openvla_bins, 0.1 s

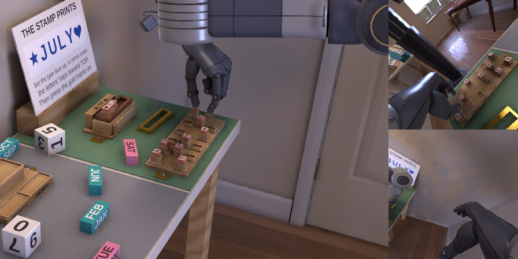R 181 -401 1354, -9 87 49, -81 -35 48, 96, tips 15 -12 123, 21 106 124, 4 106 125, -13 107 122, -28 104 102. L 19 -52 1305, -8 87 49, -81 -34 47, 10, tips 15 -29 124, 15 -65 126, 6 -43 74, -10 -40 66, -21 -39 60. Camera 1451, 9 -87 -49

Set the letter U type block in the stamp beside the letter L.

128 128 128 128 128 128 255 128 128 128 128 128 128 128 128 128 128 128 128 128 128 128 126 132 126 128 129 129 27 128 128 128 128 128 128 128 128 128 128 128 128 128 128 128
